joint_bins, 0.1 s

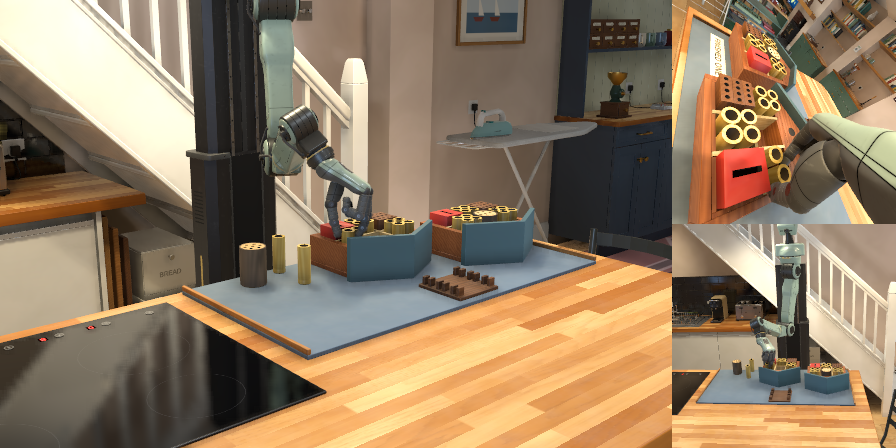R joints 34 7 111 31 -98 -67, 511 -168 1035, 6 -15 -99, 77 63 -5, 14, tips 19 32 149, 21 78 150, 8 53 81, -13 51 72. Torso joints 831. Base. Camera 1713 -1405 1494, -69 68 -25, 71 71 0

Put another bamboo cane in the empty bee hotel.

128 128 128 128 128 128 36 128 126 128 128 129 128 128 128 128 128 128 128 128 128 128 128
